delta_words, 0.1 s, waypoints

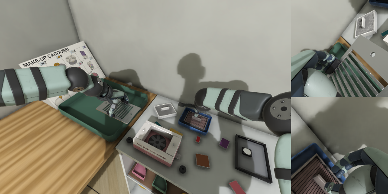R 268 523 485, 4 100 6, 49 -7 87, 18, tips 13 24 104, 19 55 105, 6 55 105, -8 35 51. L -118 438 442, -1 100 0, -50 0 -86, 81, tips 13 19 99, 18 -94 101, 3 -94 103, -10 -94 100. Base. Camera 592, 0 65 76, 100 0 0

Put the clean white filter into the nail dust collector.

R left 46 up 13 away 23 tipnear 1 ccw 13 tipleft 1 open 2t500499500i500500500m500500500r500499504 L right 0 tipaway 0t498483505i500513504m500508502r500503501 B500500500
